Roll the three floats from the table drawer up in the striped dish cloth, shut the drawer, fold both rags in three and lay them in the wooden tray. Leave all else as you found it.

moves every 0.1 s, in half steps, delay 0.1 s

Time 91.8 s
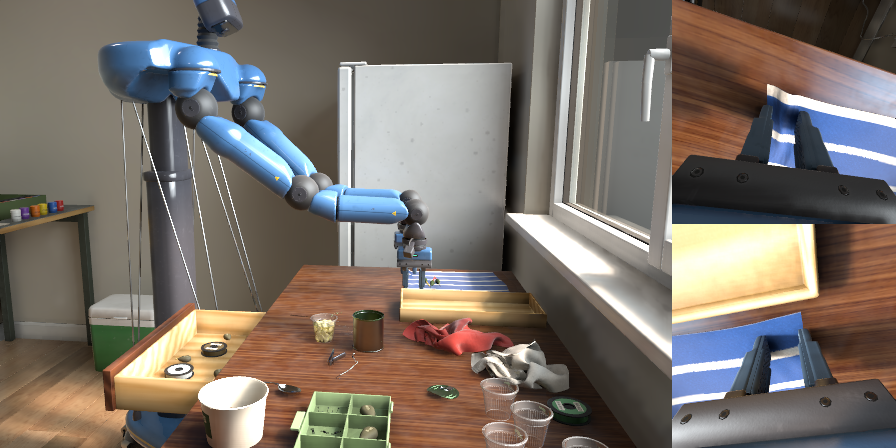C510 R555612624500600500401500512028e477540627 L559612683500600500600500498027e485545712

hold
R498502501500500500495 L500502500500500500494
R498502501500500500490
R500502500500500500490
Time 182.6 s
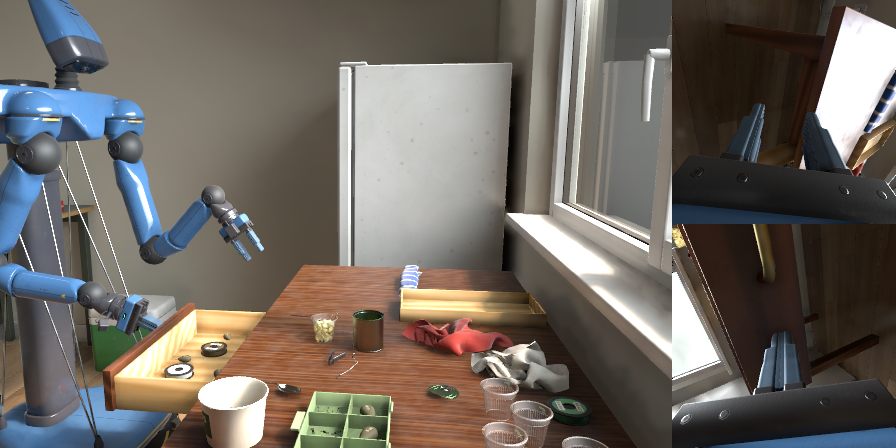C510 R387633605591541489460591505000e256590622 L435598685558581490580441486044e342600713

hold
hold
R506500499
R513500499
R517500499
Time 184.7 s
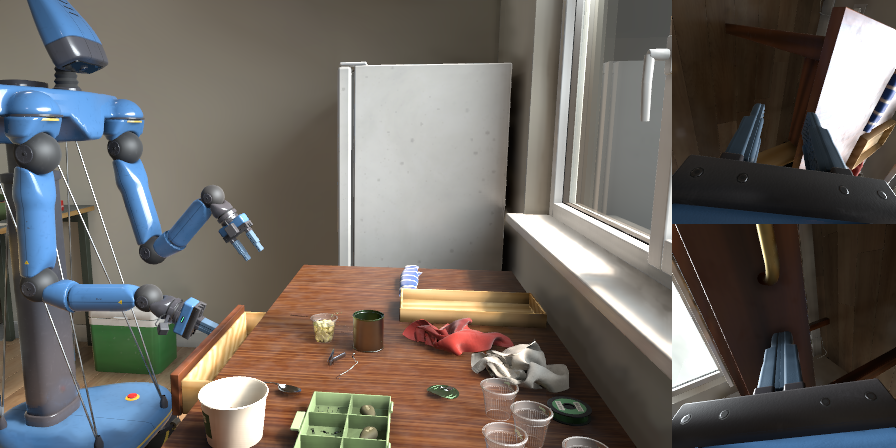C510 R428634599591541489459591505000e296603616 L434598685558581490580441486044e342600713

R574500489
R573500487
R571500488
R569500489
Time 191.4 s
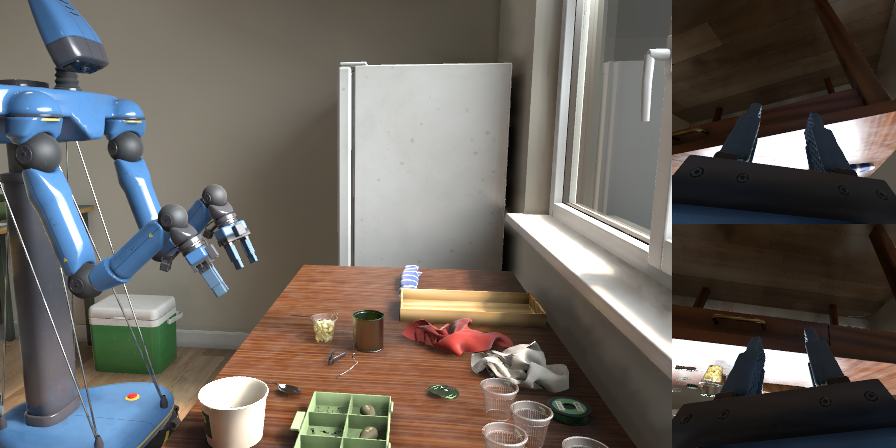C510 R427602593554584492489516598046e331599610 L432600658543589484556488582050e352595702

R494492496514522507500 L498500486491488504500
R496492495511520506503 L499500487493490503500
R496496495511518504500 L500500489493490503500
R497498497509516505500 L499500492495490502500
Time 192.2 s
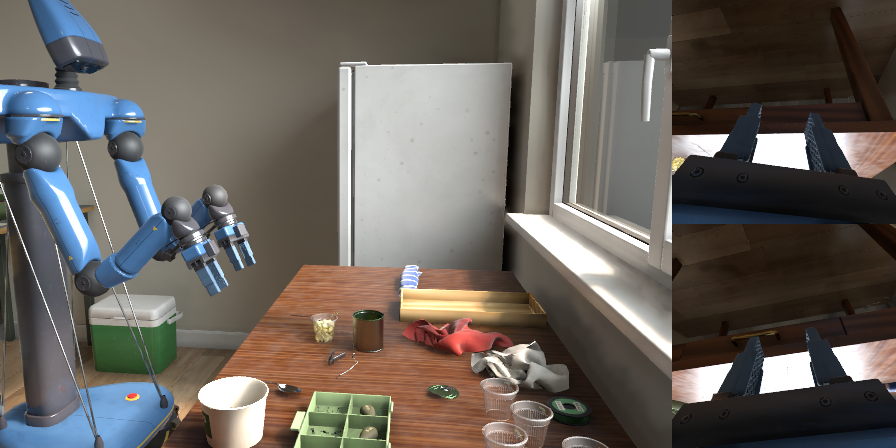C510 R426600592546589492515501599049e336597609 L432600654541589482543499590050e354594700

R497498499503504501500 L499500498498498501500
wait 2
L500498500
hold
R500490500e500492500 L500490500e500492500
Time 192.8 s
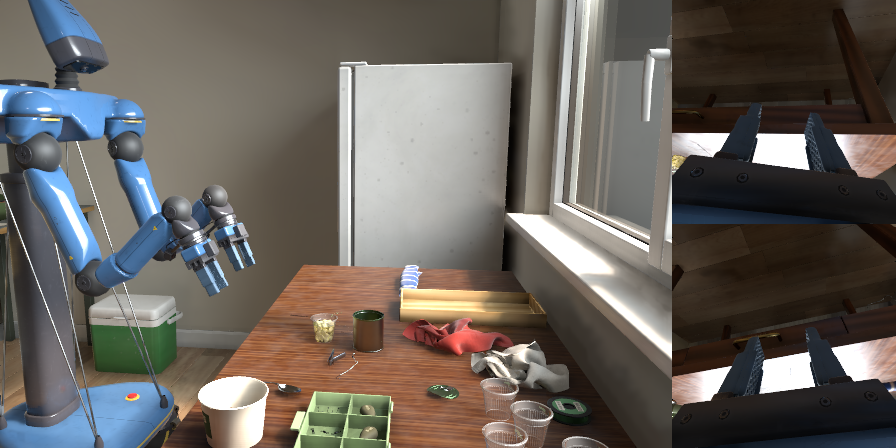C510 R425600592545589493517500599049e337597609 L432600653541589481542500591050e354594700

R500476500e500476500 L500476500e498478501
R500460500e503462501 L500460500e500464500
R500450500e504456500 L498450501e504458498
R500450500e506456499 L498450501e504458498
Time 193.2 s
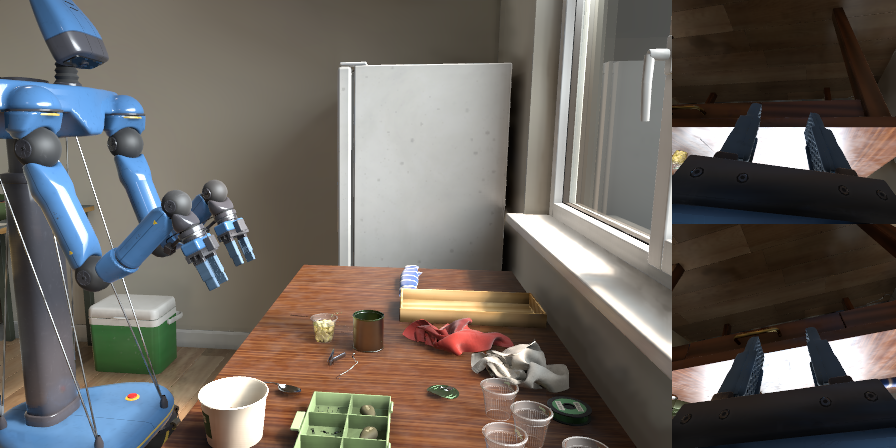C510 R425594592545589493517500599049e338589609 L432594653541589481542500591050e354587700

R500454500e503458501 L500454500e502458499
R500460500e500460500 L502460499e500460500
R500460500e500460500 L500460500e500460500
R498462501e498460501 L500462500e498462501
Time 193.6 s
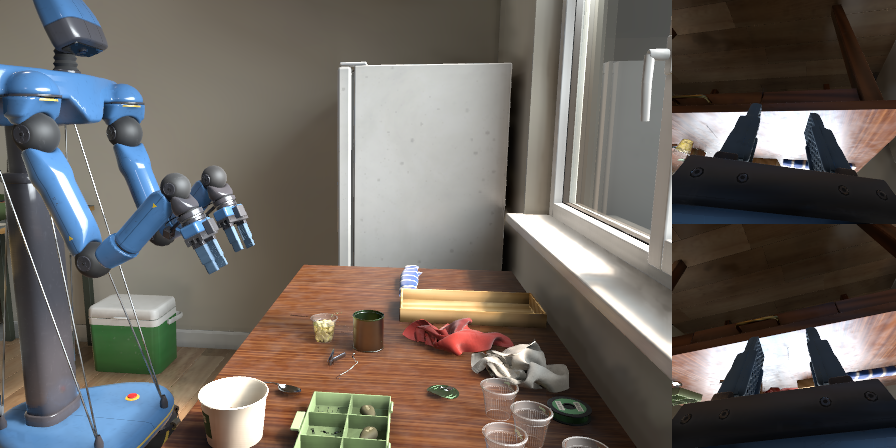C510 R425585592545589493517500599049e338582608 L432585653541589481542500591050e355580699

R500466500e495462502 L500466500e495462502
R500480500e492470501 L498480501e493472505
hold
hold
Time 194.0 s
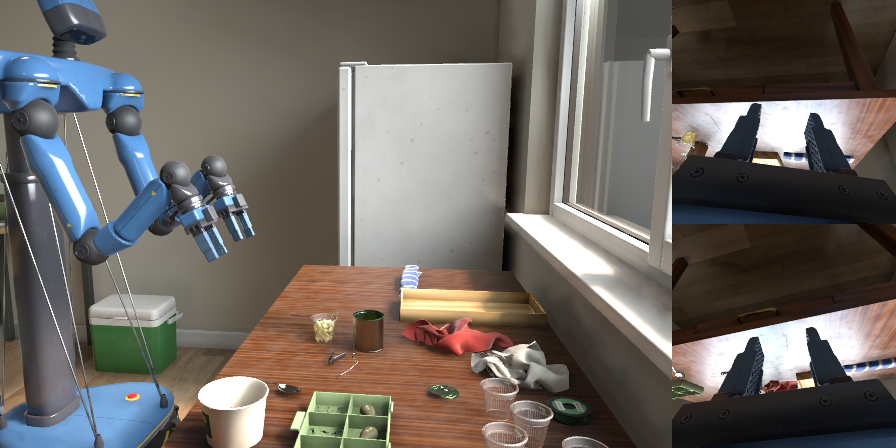C510 R425578592545589493517500599049e337574609 L432578653541589481542500591050e354572700

hold
hold
hold
L500498500
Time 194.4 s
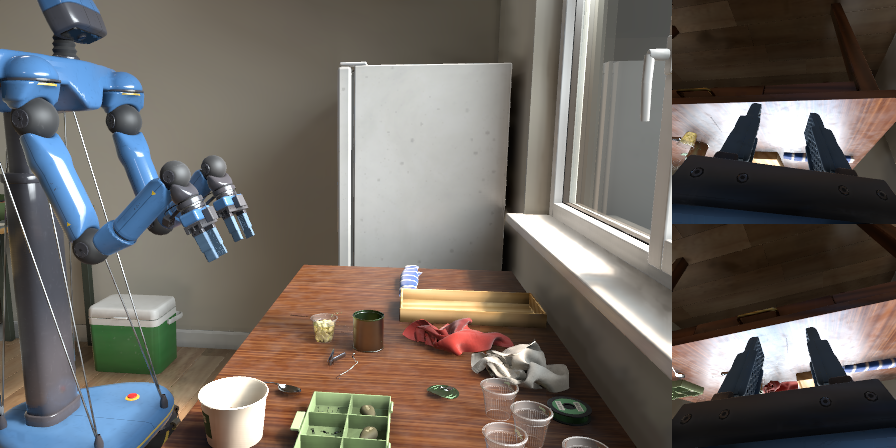C510 R425578592545589493517500599049e337574609 L432578653541589481542500591050e354572700

B503497500
B508493500
B512490500
B516487500
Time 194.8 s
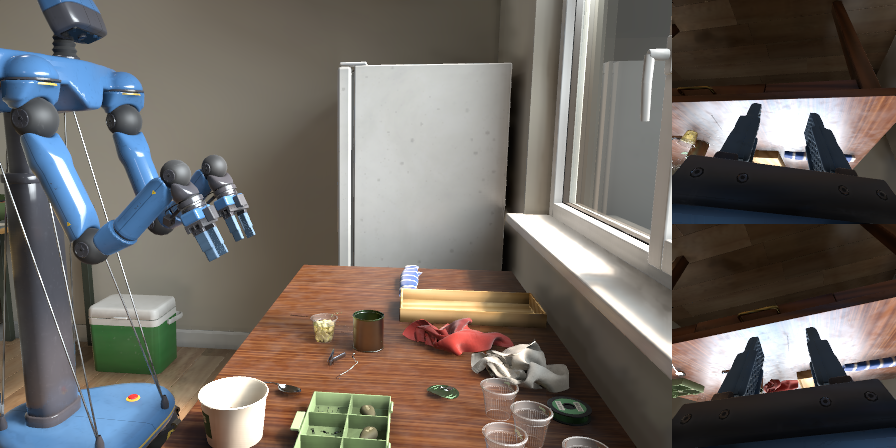C510 R428577589545589492517500599049e339574606 L434578651541589481542500591050e356572697

B519484500
B523481500
B525478499
B528476499
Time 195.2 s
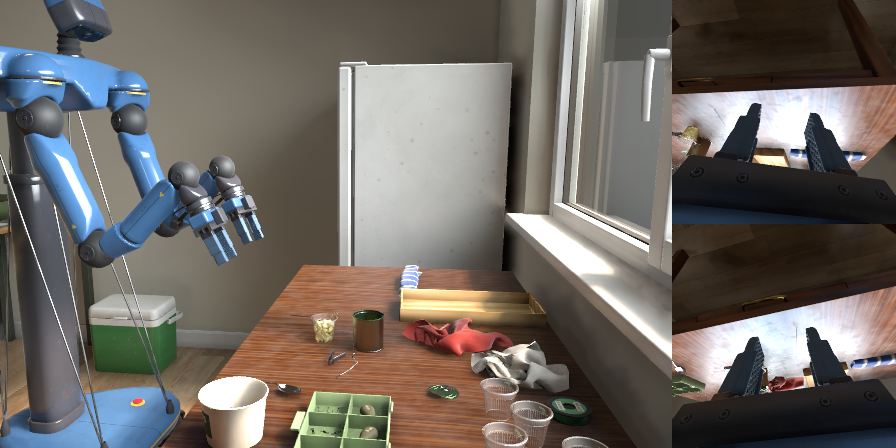C510 R435578581545589492517500599049e345574599 L442578642541589481542500591050e362572690

B531474500
B533472500
B535471499
B536470499
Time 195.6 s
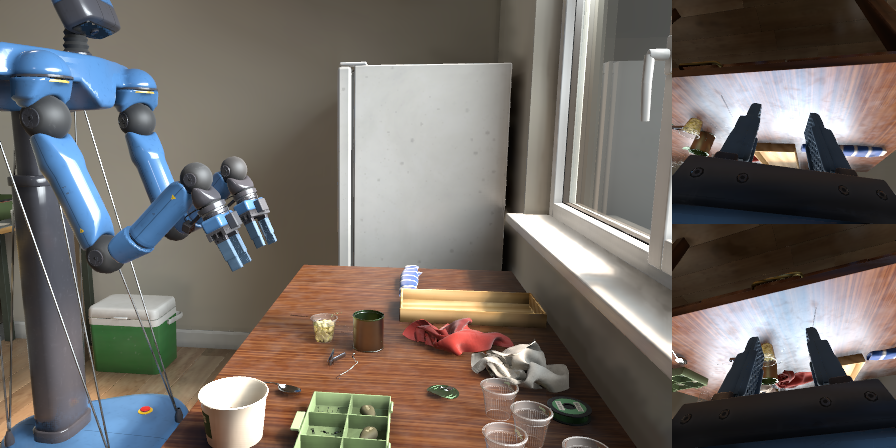C510 R448578564545589492517500598049e360574581 L455578626541589481542500591050e377572672

B536469500
B537469500
B537469500
B536470499
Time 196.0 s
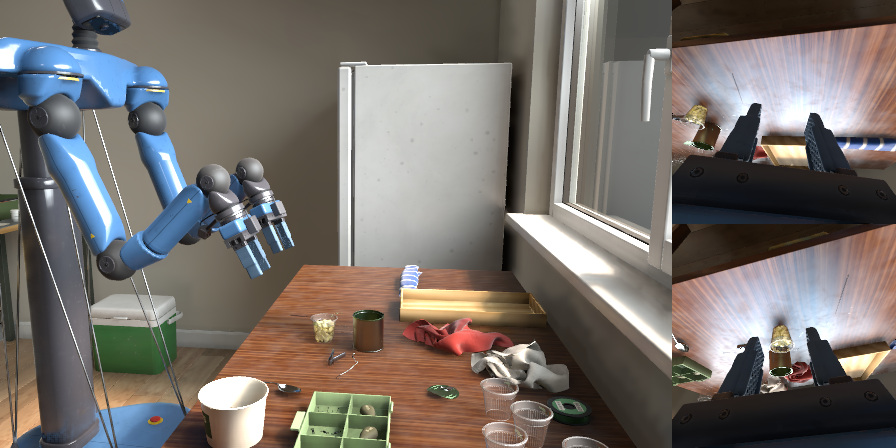C510 R460578550545589492517500598049e370574569 L467578611541589481542500591050e388572660

B535470499
B534471500
B532473500
B530475500
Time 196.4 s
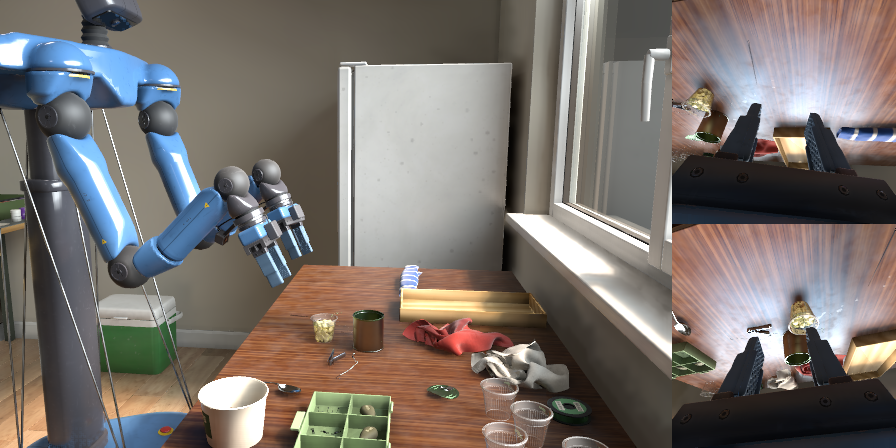C510 R475578532545589492517500598049e387574549 L482578593541589481542500591050e404572641

B527477499
R499498503 B524479500
B521483500
B518486500
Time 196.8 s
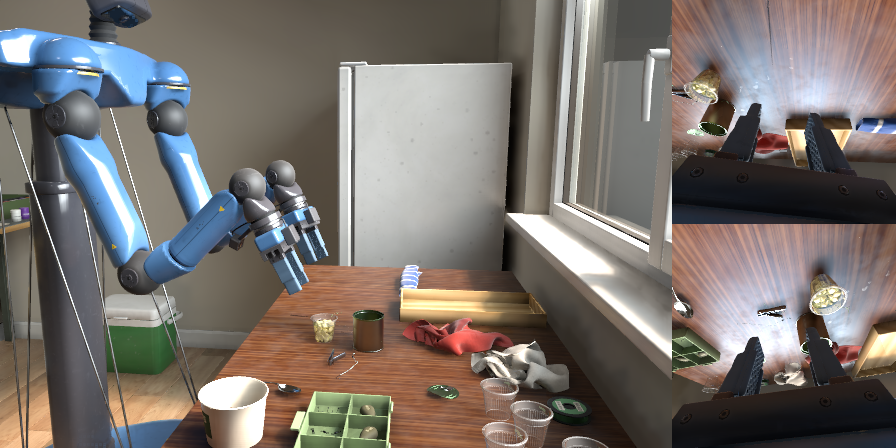C510 R484578522545589493518499598049e394574540 L491578583541589481542500591050e411572632

B514488499
B510491500
B506495500
hold
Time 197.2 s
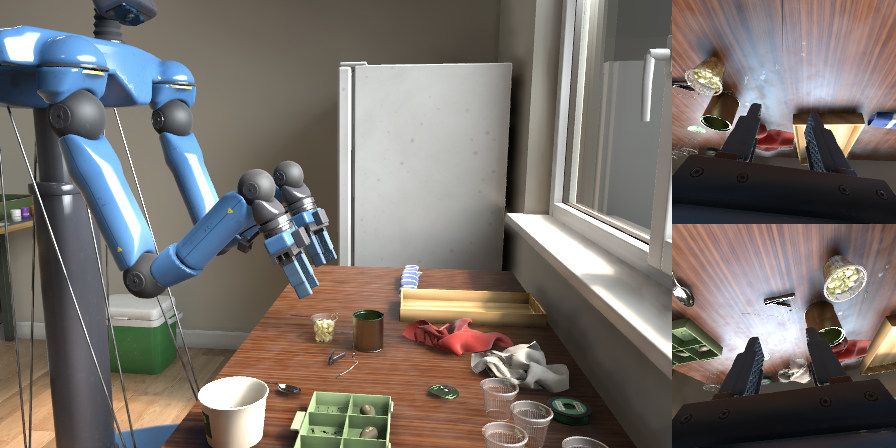C510 R489578516545589492518499598049e400574534 L496578577541589481542500591050e417572625

B503500500
B508500500
B514500500
B519500500
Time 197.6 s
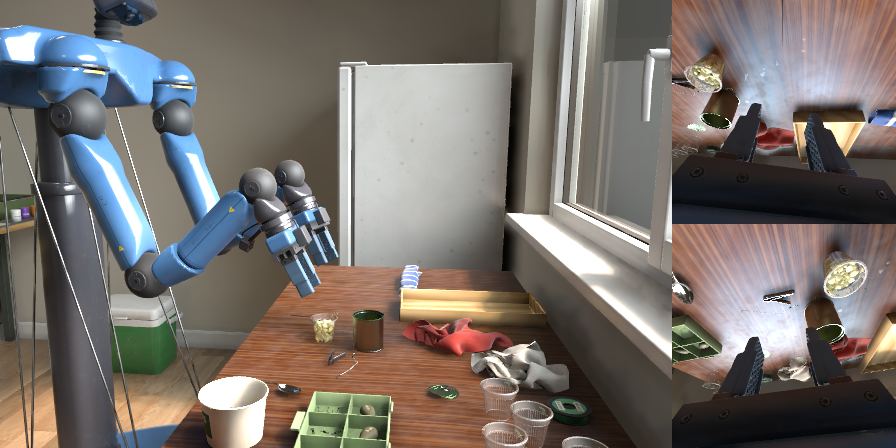C510 R491577516545589492518500598049e403574533 L498577577541589481543500591050e421572624

B524500500
B527500500
B530500501
B532500501
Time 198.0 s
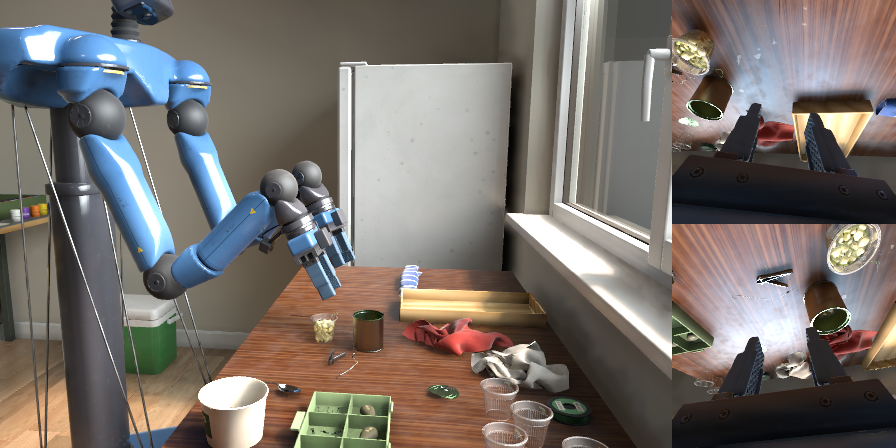C510 R501578514545589492518500598049e411574532 L508578575541589481543500591050e429572623

B534500500
B535500500
B535500500
B534500500
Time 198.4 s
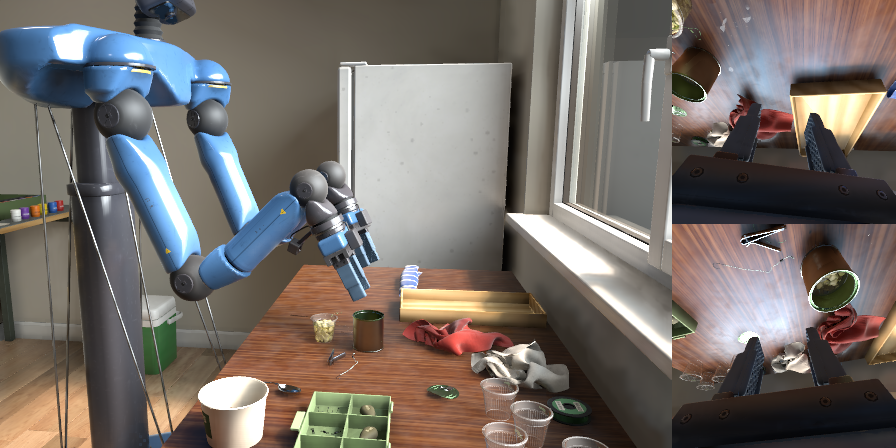C510 R517578512545589492517500598049e426574529 L524578573541589481542500591050e444572620

B532500500
B530500500
B526500500
B523500500
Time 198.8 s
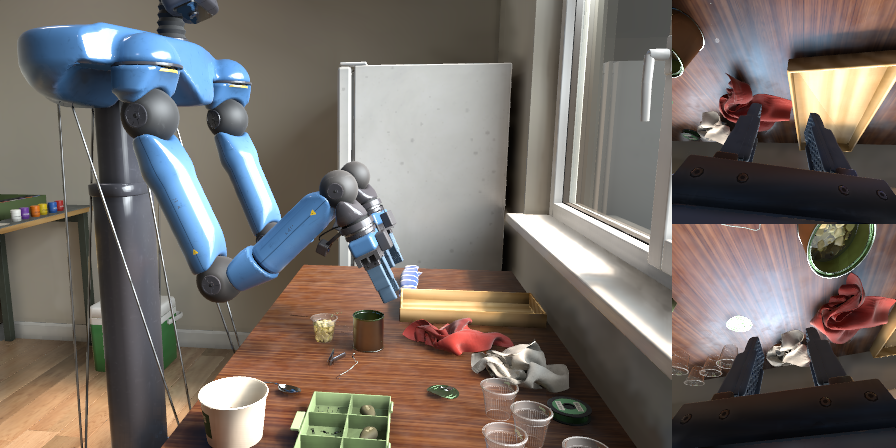C510 R532578509545589492518500598049e443574526 L539578570541589481542500591050e461572617

B518500501
B514500501
B508500500
hold
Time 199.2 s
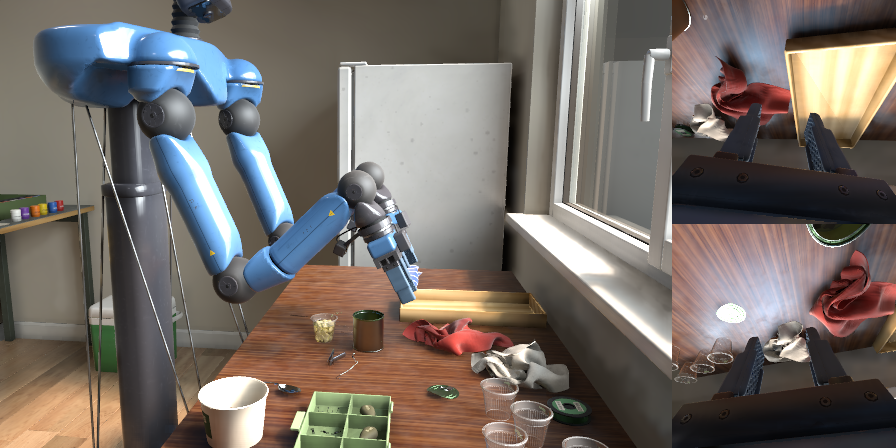C510 R539578508545589492517500598049e450574525 L546578569541589481542500591050e467572616

hold
hold
hold
hold
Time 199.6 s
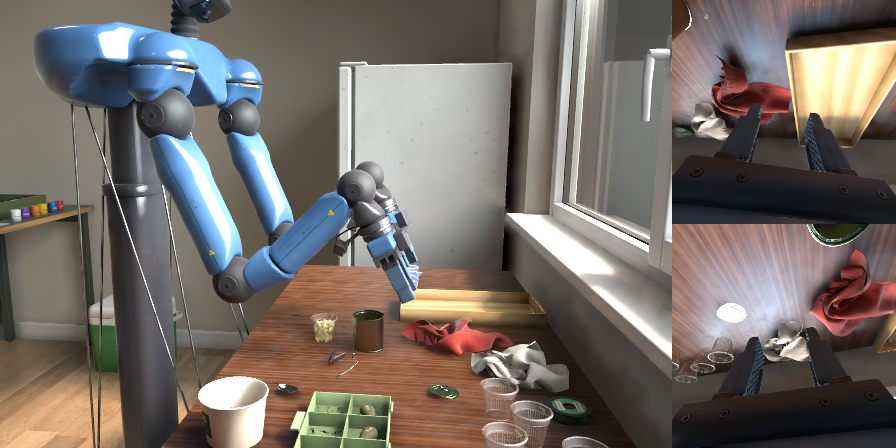C510 R538578508545589492517500598049e450574525 L545578569541589481542500591050e467572616

hold
R500500504500498500500 L502500499503504501500
R500502509 L504500500506508499497
R500504515498496501500 L506502499508512499500
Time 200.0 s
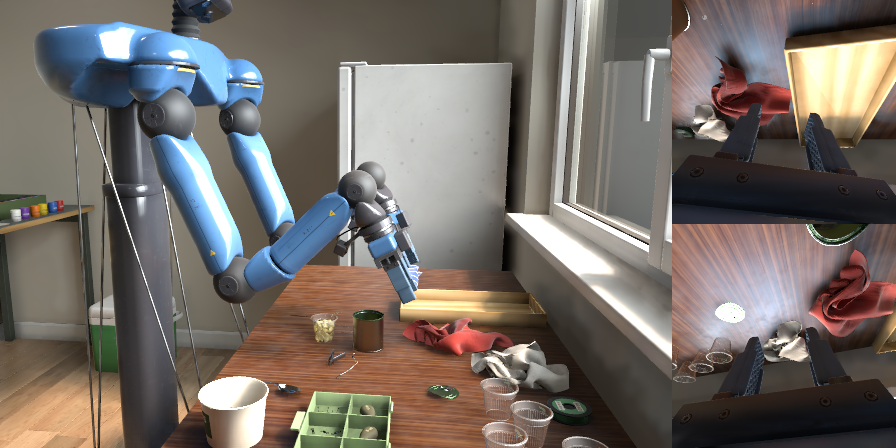C510 R538578509545589493517500599049e450574525 L545578569540590481544499590050e467572616

R501506522499492503496 L511504500511514500500
R501508526499492503500 L514506498513518501500
R502510530497490503494 L516510497516524502496
R501510532497488503496 L518510496518528501500
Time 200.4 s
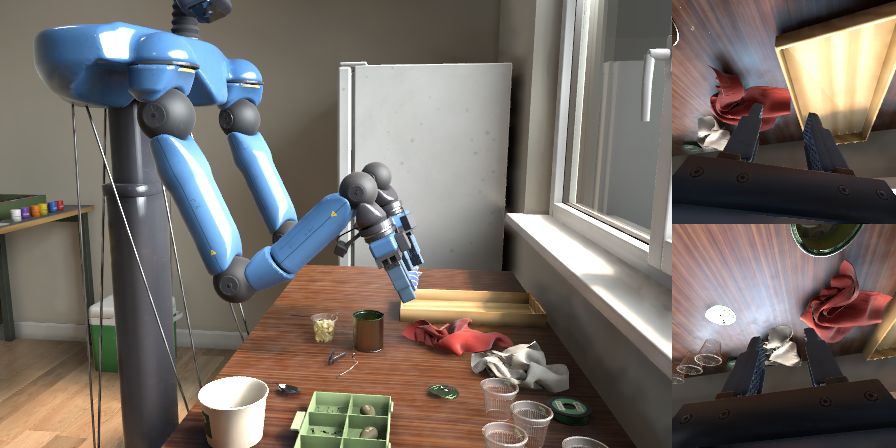C510 R538580514544590494511501599043e449574527 L548579569538591485555491583044e470570615

R502512534498488505495 L519512498520530500497
R503514536498488505500 L520512496518530501500
R504514533498488505496 L522514495517530503497
R503514531500488504500 L520514496517530503500
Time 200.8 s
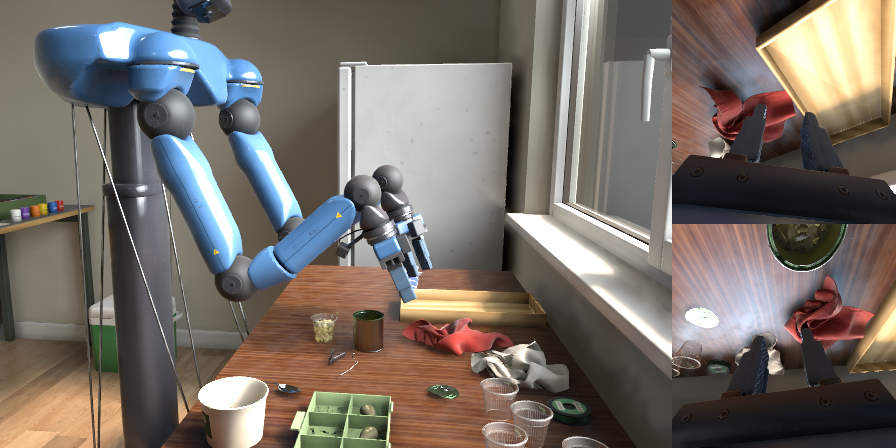C510 R539583521541591496502503600034e450574529 L553582568534593489573481566037e474567612

R503514531500488504497 L519516494516532502497
R502514530498488505500 L521516493514532502500
R501512526498488505497 L519516494512530503500
R501514526499488507500 L519516494512530503500
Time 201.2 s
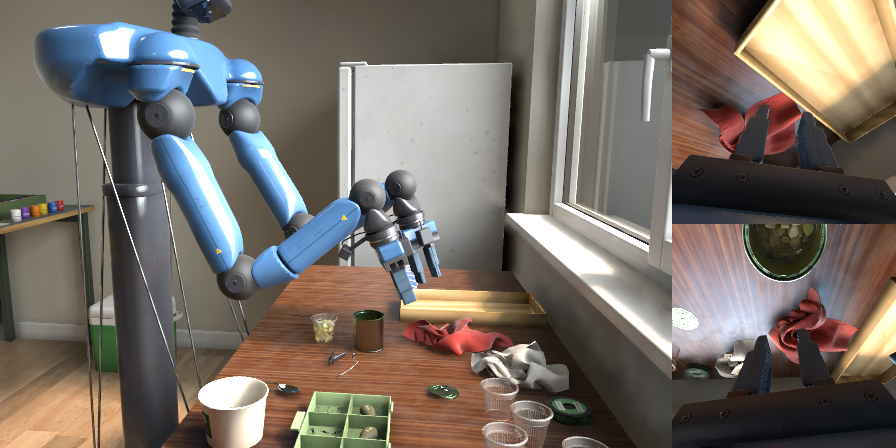C510 R540586528537593499492505600028e450574531 L557586567529595493587476544034e478564610

R502514523499490507500 L518518492513530505495
R503514523499490507500 L520518491511530506500
R503514523499488507500 L518518492510530507500
R503516523501488506500 L520518491510532507500
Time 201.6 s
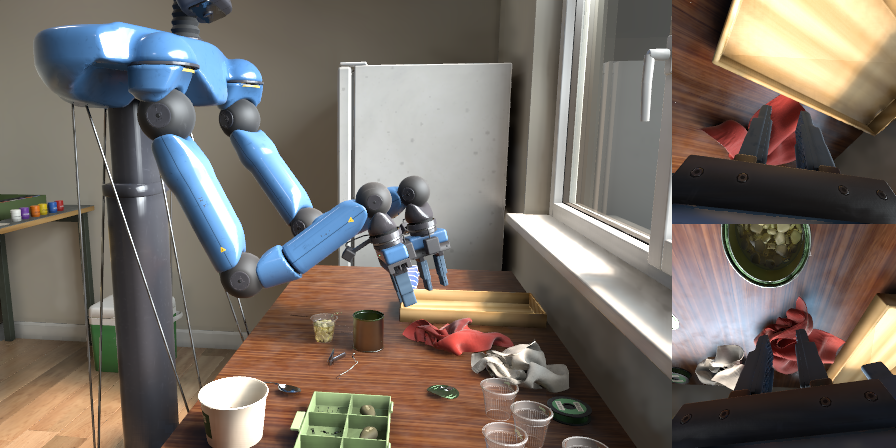C510 R541590534531595501482505598028e452573533 L562591565523597496596478517029e484559607

R503516523501488508497 L519518489508532508500
R504516520501488508500 L520518485508532508500
R503516516501490508500 L521520484509534509497
R502518514501490508500 L517524484507534510500
